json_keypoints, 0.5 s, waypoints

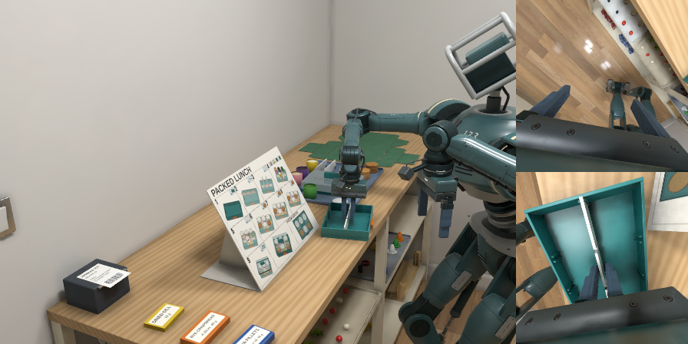R 410 -135 34, 1 -1 -100, 93 -36 1, 14. L 337 327 220, 0 0 -100, 0 -100 0, 110. Base. Camera 841 1389 751, -8 -94 -34, -99 10 -3
{"right": {"points": [408.4, -134.4, 153.7, 393.6, -128.9, 33.5, 425.7, -141.4, 33.9]}, "left": {"points": [336.6, 328.0, 340.0, 336.6, 262.5, 220.3, 336.7, 392.5, 219.7]}, "base": [0.0, 0.0, 0.000]}

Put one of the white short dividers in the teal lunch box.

{"right": {"points": [408.5, -138.0, 193.4, 393.8, -132.4, 73.2, 425.9, -145.0, 73.6]}, "left": {"points": [336.4, 328.0, 340.2, 336.5, 262.5, 220.5, 336.6, 392.5, 219.9]}, "base": [-0.2, 0.0, 0.000]}
